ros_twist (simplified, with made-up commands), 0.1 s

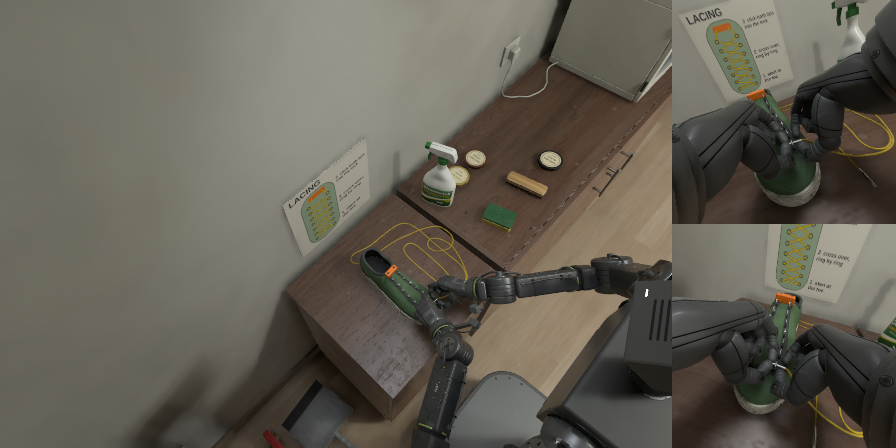R 455 -29 62, 16 51 -84, 99 -10 13, 4, tips 15 27 91, 15 50 92, 5 36 58, -9 35 51, -18 34 46. L 458 -15 66, 27 -47 -84, -95 2 -31, 0, tips 15 -32 91, 16 -43 92, 5 -36 58, -8 -34 52, -18 -33 47. Base. Camera 256 398 1295, 41 -29 -86, -71 -70 -10

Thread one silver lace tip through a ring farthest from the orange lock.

right_twist: {linear: {x: 0.000, y: 0.000, z: 0.000}, angular: {x: 0.00, y: 0.00, z: 0.00}}
right_gripper: {position: 0.005}
right_thumb: {thumb_x: 0.000, thumb_y: 0.000, thumb_z: 0.000}
right_index: {index_x: 0.000, index_y: 0.000, index_z: 0.000}
right_middle: {middle_x: 0.000, middle_y: 0.000, middle_z: 0.000}
right_ring: {ring_x: 0.000, ring_y: 0.000, ring_z: 0.000}
right_little: {little_x: 0.000, little_y: 0.000, little_z: 0.000}
left_twist: {linear: {x: 0.000, y: 0.000, z: 0.000}, angular: {x: 0.00, y: 0.00, z: 0.00}}
left_gripper: {position: 0.000}
left_thumb: {thumb_x: 0.000, thumb_y: 0.000, thumb_z: 0.000}
left_index: {index_x: 0.000, index_y: 0.000, index_z: 0.000}
left_middle: {middle_x: 0.000, middle_y: 0.000, middle_z: 0.000}
left_ring: {ring_x: 0.000, ring_y: 0.000, ring_z: 0.000}
left_little: {little_x: 0.000, little_y: 0.000, little_z: 0.000}
cmd_vel: {linear: {x: 0.000, y: 0.000}, angular: {z: 0.00}}
